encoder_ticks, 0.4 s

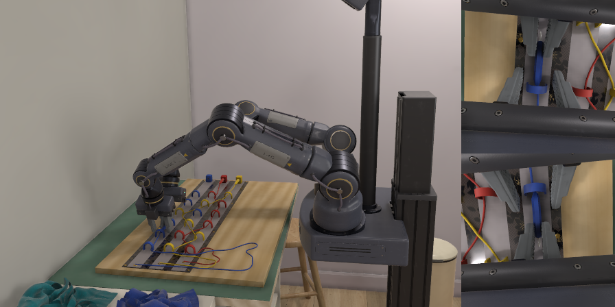R joints -6 76 31 53 -34 57 -55, 610 84 842, 1 38 -93, 100 -2 0, 10. L joints 4 59 6 65 -4 57 -90, 610 127 845, -1 -37 -93, -100 2 0, 41. Torso joints 508. Base. Camera 64 1595 1478, 20 -95 -25, -98 -20 -3
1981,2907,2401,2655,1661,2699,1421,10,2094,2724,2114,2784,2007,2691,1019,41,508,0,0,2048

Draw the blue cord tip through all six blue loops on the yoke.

1995,2896,2400,2672,1662,2696,1414,1,2082,2729,2114,2785,2006,2683,1032,41,508,0,0,2048
